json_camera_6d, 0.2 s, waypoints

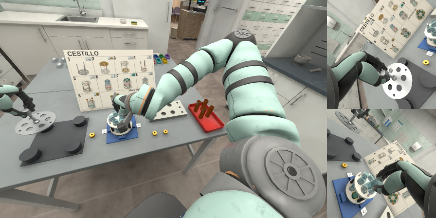R -160 14 442, -28 53 80, -67 -70 23, 19, tips 13 24 105, 20 55 105, 6 56 105. L -421 6 351, -9 69 71, 13 72 -68, 11, tips 13 -26 104, 20 -49 105, 5 -50 105. Base. Camera 496, 9 -69 -71
{"right": {"position": [-0.160, 0.014, 0.442], "rotation": [-0.685, 0.477, -0.550, -0.673, -0.704, 0.228], "gripper": 0.019, "thumb": [0.013, 0.024, 0.105], "index": [0.020, 0.055, 0.105], "middle": [0.006, 0.056, 0.105]}, "left": {"position": [-0.421, 0.006, 0.351], "rotation": [0.987, -0.025, 0.156, 0.126, 0.720, -0.682], "gripper": 0.011, "thumb": [0.013, -0.026, 0.104], "index": [0.020, -0.049, 0.105], "middle": [0.005, -0.050, 0.105]}, "base": [0.000, 0.000, 0.000]}

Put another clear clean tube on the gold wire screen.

{"right": {"position": [-0.157, 0.017, 0.440], "rotation": [-0.685, 0.477, -0.550, -0.673, -0.704, 0.228], "gripper": 0.004, "thumb": [0.014, 0.037, 0.101], "index": [0.019, 0.050, 0.104], "middle": [0.005, 0.051, 0.103]}, "left": {"position": [-0.421, 0.006, 0.351], "rotation": [0.988, -0.026, 0.155, 0.126, 0.720, -0.682], "gripper": 0.000, "thumb": [0.015, -0.036, 0.101], "index": [0.019, -0.042, 0.103], "middle": [0.005, -0.046, 0.104]}, "base": [0.000, 0.000, 0.000]}
